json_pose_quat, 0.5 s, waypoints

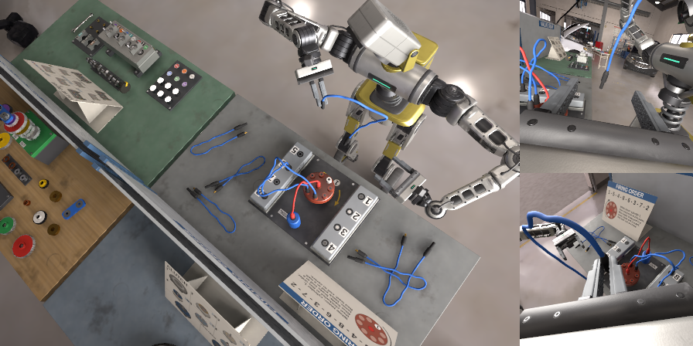R 377 -72 518, 47 68 -56, 82 -57 0, 10. L 359 196 302, -13 -99 5, -99 13 -1, 85. Base. Camera 879 304 1539, -17 -34 -92, -64 75 -16
{"right": {"position": [0.377, -0.072, 0.518], "rotation": [0.219, -0.782, -0.408, -0.416], "gripper": 0.010}, "left": {"position": [0.359, 0.196, 0.302], "rotation": [0.542, 0.454, -0.519, 0.480], "gripper": 0.085}, "base": [0.000, 0.000, 0.000]}

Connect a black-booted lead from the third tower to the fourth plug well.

{"right": {"rotation": [0.220, -0.782, -0.408, -0.416], "gripper": 0.000}, "left": {"position": [0.348, 0.146, 0.295], "rotation": [0.488, 0.495, -0.539, 0.476], "gripper": 0.051}}
